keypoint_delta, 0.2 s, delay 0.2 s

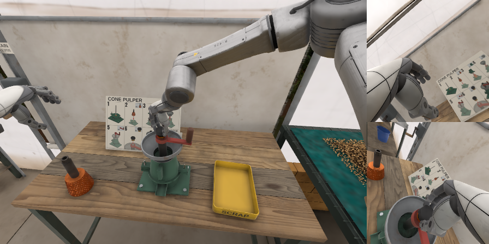R -83 382 480, 1 100 0, -63 1 78, 33, tips 15 27 134, 25 75 135, 6 77 136, -11 70 131. L -417 276 430, 6 83 55, -9 56 -82, 69, tips 12 -8 134, 25 -94 136, 6 -94 135, -11 -95 131. Base. Head -9 36. Camera 1538, 0 58 81, 100 0 0

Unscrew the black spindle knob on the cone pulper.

R504500501506500503487499498t500498500i501501499m500501500r500501500 L500500500500500500500500500t500500500i500500500m500501500r500500500 B500500500
